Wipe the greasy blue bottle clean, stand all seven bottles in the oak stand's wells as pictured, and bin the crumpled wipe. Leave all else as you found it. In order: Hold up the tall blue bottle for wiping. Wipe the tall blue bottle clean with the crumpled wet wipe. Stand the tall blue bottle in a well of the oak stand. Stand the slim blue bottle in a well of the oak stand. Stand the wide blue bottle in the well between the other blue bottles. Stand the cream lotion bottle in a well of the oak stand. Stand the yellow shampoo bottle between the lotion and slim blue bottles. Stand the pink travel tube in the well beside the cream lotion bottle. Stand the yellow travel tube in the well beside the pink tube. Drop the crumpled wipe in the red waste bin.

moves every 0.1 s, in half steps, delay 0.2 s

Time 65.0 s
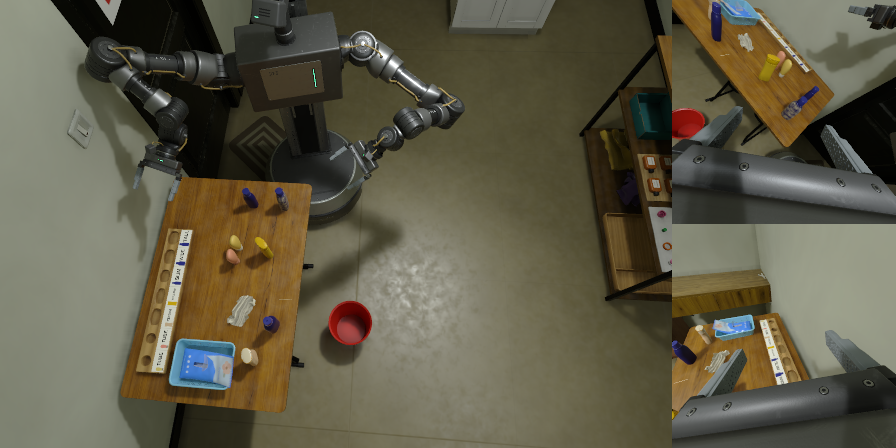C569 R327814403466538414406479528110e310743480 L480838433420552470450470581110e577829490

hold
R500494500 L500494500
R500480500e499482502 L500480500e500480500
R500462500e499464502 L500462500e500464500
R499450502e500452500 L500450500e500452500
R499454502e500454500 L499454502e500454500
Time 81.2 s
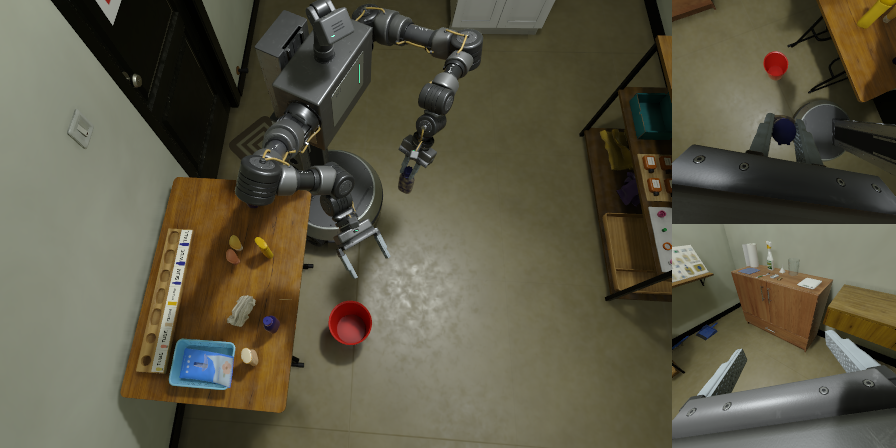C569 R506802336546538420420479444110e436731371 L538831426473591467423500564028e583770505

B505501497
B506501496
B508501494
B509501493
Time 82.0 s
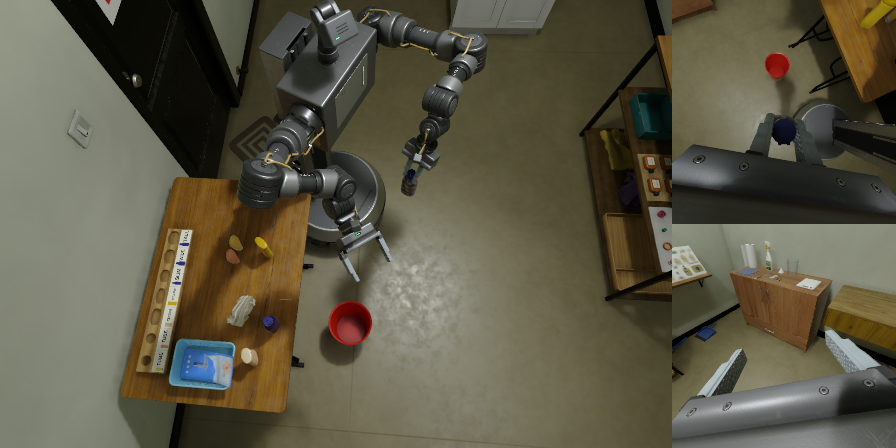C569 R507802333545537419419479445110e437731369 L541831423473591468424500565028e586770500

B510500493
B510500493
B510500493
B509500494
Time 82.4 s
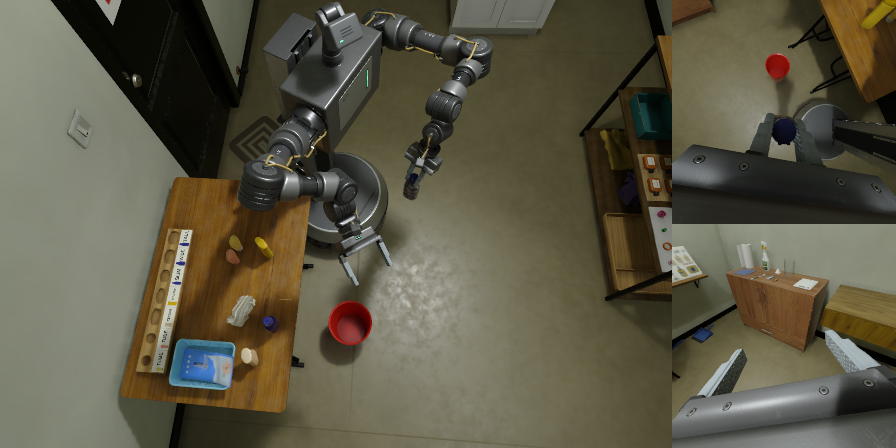C569 R507802330544538418418479447110e437731368 L542831419472591468426500567028e590770496

B507500495
B505500497
B504501498
hold
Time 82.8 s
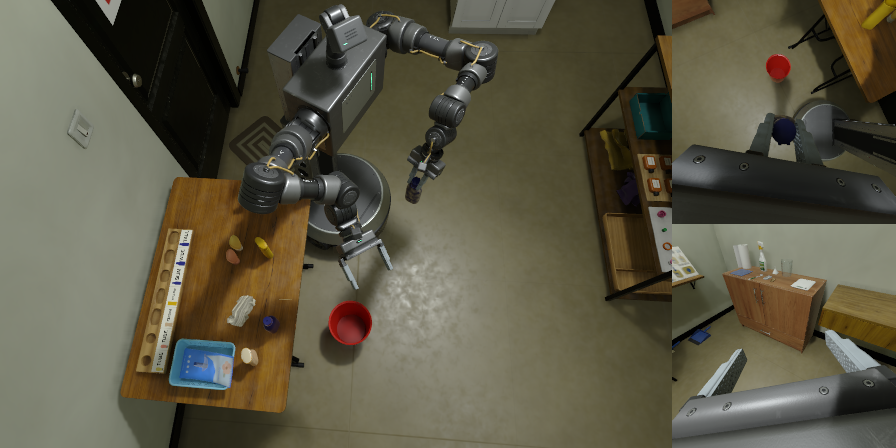C569 R507802327542538417417479448110e438731366 L544831416471591469427500568028e593770491

B501501500
B501501500
B503501499
B505501498
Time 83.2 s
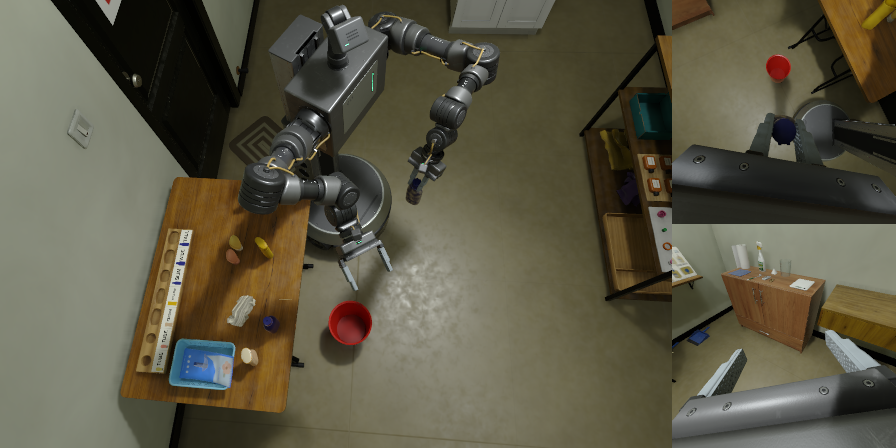C569 R507802327542538417417479449110e438731366 L544831415471591469427500569028e593770490

B507500496
B508500494
B509500492
B509500492
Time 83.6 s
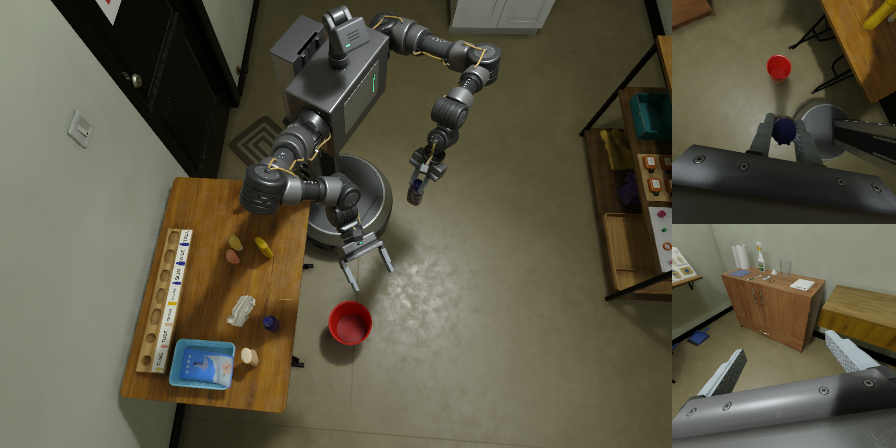C569 R508802326541537417417479449110e439731365 L545830414471591469428500569028e595770489

B510500492
B511500492
R502500501 B511500492
B511500491
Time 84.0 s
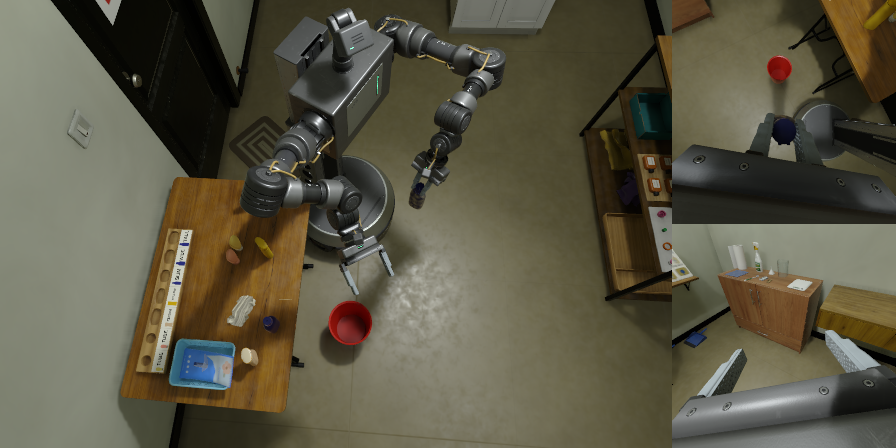C569 R508802323540537416416479450110e440731364 L547831411470591470429500570028e598770484

B510500492
B509500493
B508500495
B507500496
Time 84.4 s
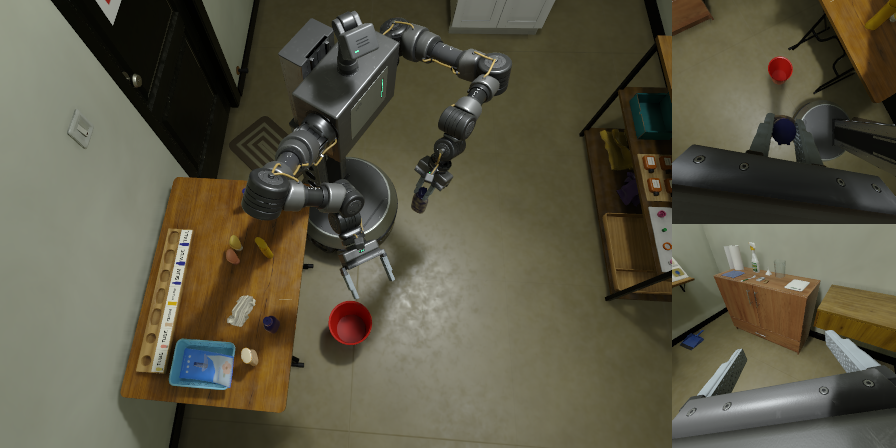C569 R508802320538538415415479452110e441731362 L549831407470591470430500572028e601770479

B506500497
B504500498
hold
B501500500
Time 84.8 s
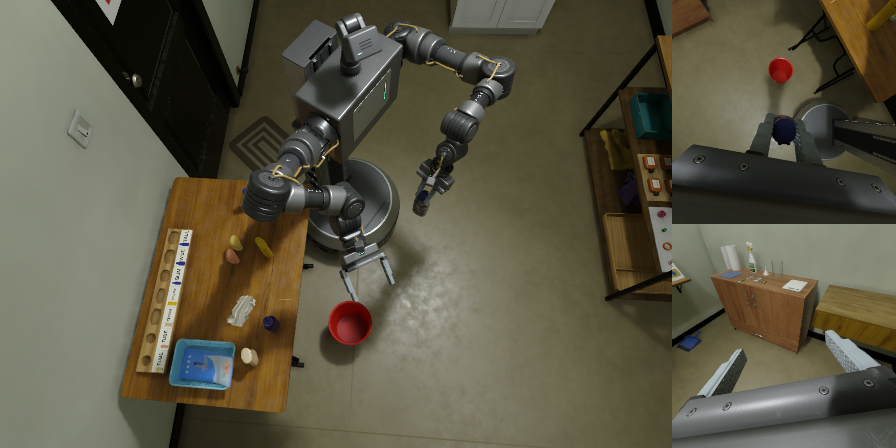C569 R507802318537538415414479454110e441731361 L550831404469591471432500573028e603770476

B501500500
B503500499
B505500498
B507500496
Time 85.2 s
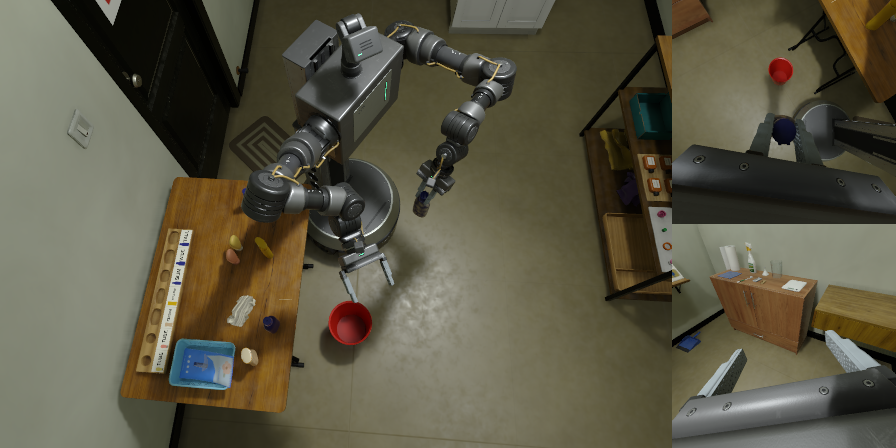C569 R507802317536537415414479454110e441731361 L550830403469591471432500573028e604770475

B508500494
B509500493
B509500492
B510500492
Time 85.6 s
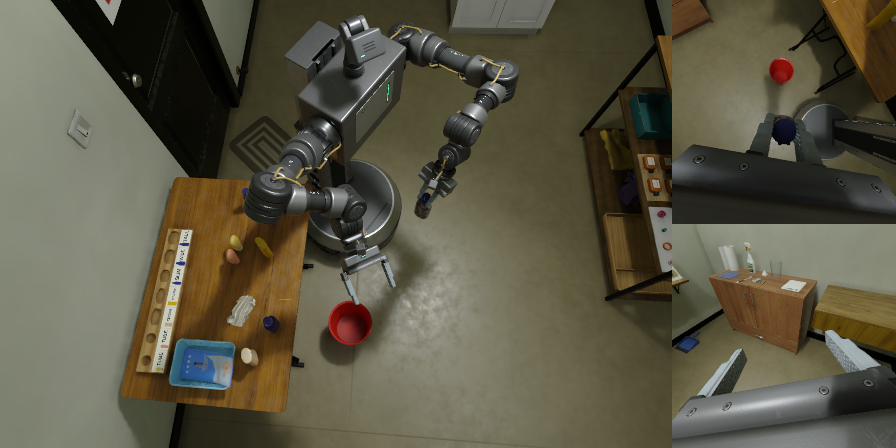C569 R508802316536537415413479455110e442731360 L551831401469591471432500574028e606770472

B511500492
B511500492
B510500492
B510500493
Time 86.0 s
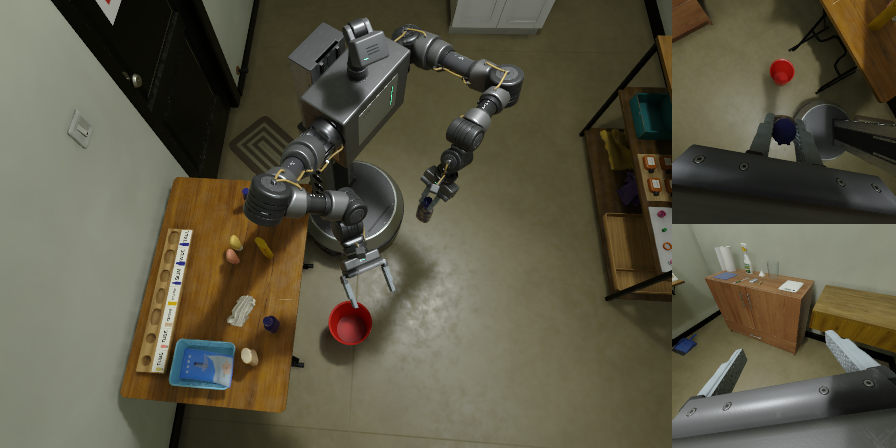C569 R507802313534537414412479456110e443731358 L552830397468591472434500575028e608770468

B509500494
B508500495
B507500496
B506500497
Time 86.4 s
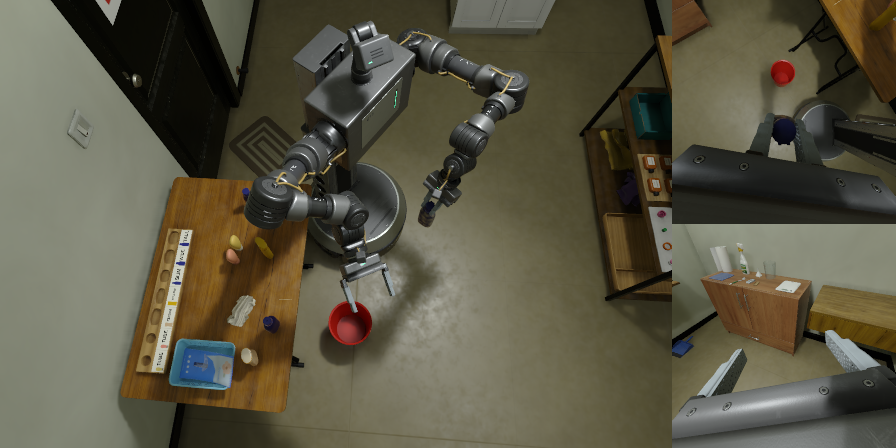C569 R507802310532537413412479458110e443731356 L554831394468591472435500576028e611770462

hold
B502500499
hold
B502500500
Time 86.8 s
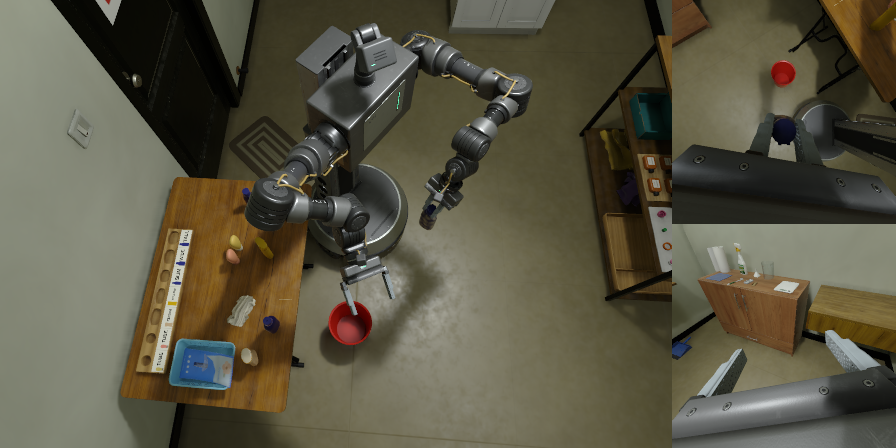C569 R507802308531538413411479459110e443731355 L555831391467591473436500577028e613770460

B503500499
B505500497
B506500496
B508500494
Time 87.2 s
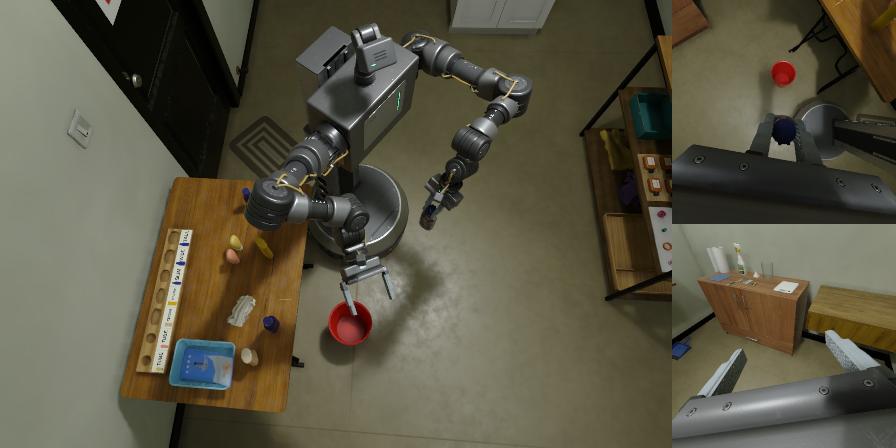C569 R507802308531537413411479460110e444731355 L555830390468591473436500577028e613770459

B509500493
B510500492
B510500493
B511500493
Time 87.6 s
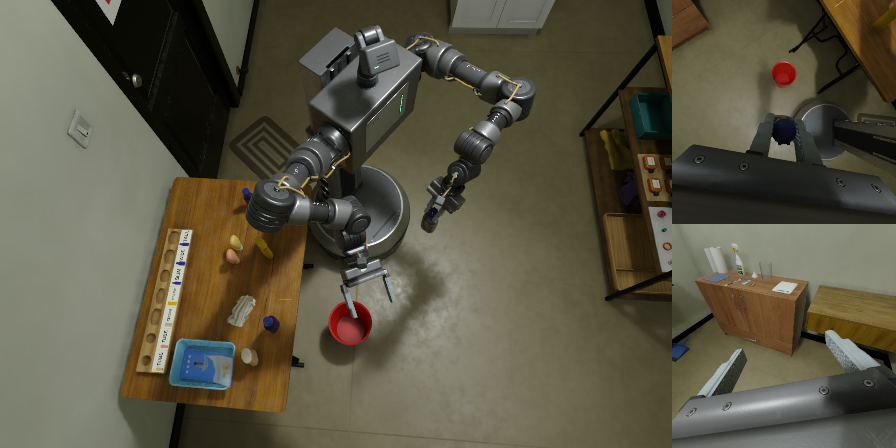C569 R507802305530537412410479461110e444731354 L556830388467591473438500578028e615770455

B511500492
B511500492
B510500493
B509500494
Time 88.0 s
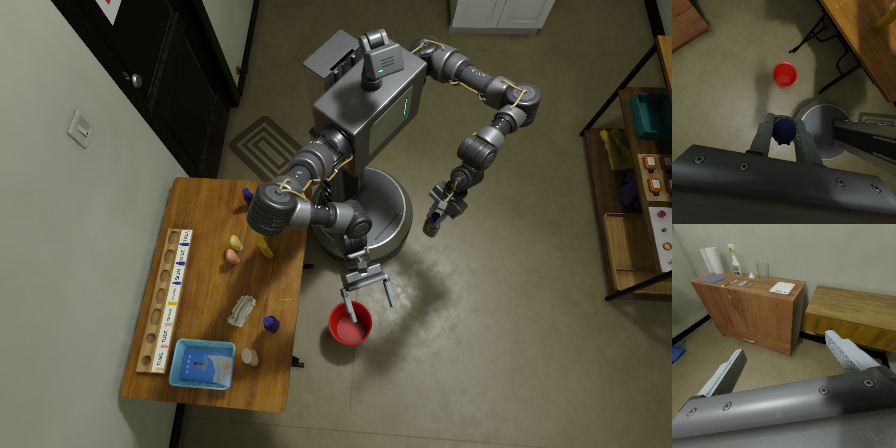C569 R507802302528537412410479463110e445731352 L557831384467591474439500579028e618770450

B508500495
B506500496
B505500497
B503500498
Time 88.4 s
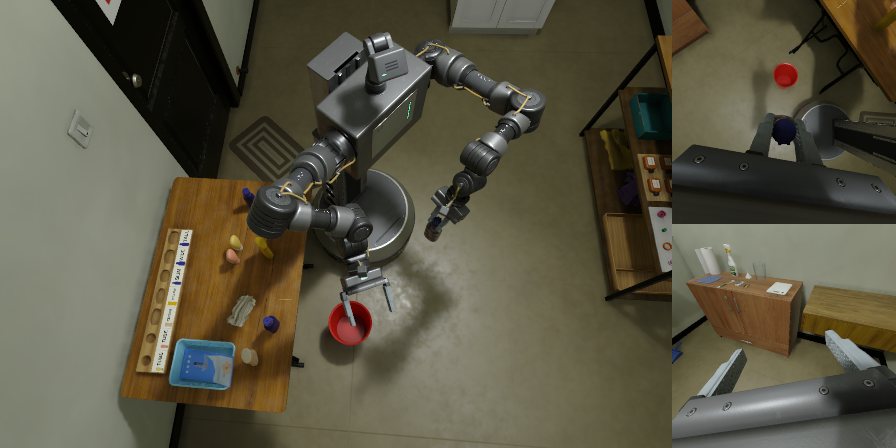C569 R506802299526538411409479464110e445731350 L558831380466591475441500580028e620770445

hold
B501500500
B503500499
B505500498
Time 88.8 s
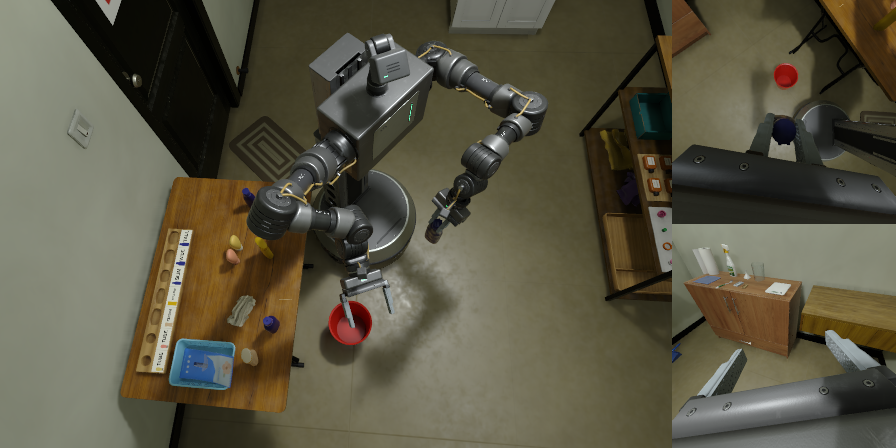C569 R506802298526538411409479465110e445731350 L559831378466591475441500581028e621770443

B507500496
B508500494
B510500493
B510500492
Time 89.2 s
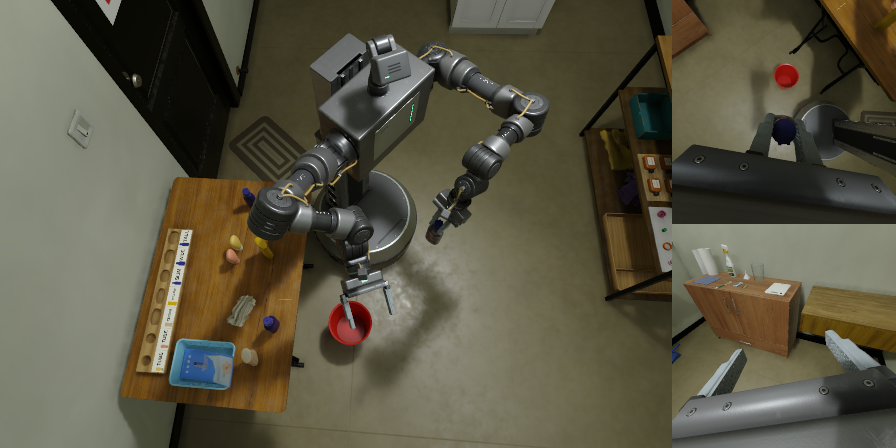C569 R506802297525537411409479465110e446731349 L559831377466591475442500581028e622770442

B510500492
B510500493
B509500494
B507500495
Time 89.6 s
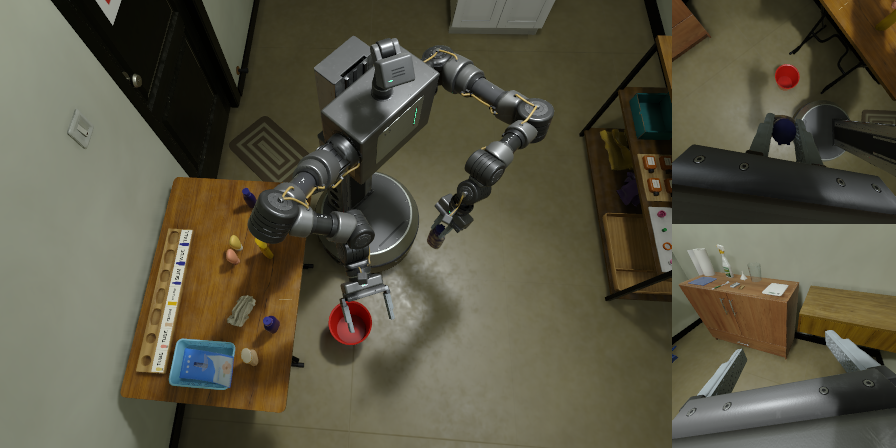C569 R505802294523538410408479467110e446731347 L560831373465591476443500582028e624770436

B505500496
B504500498
hold
B501500495
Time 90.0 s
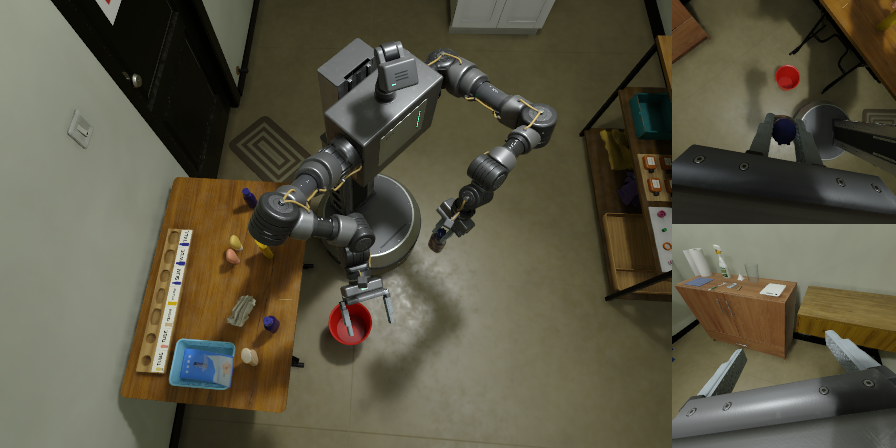C569 R505802292522538410407479469110e447731346 L561831370465591476444500583028e626770432

B502500486
B503500474
R496500498 L496500498 B505500464
B506500455
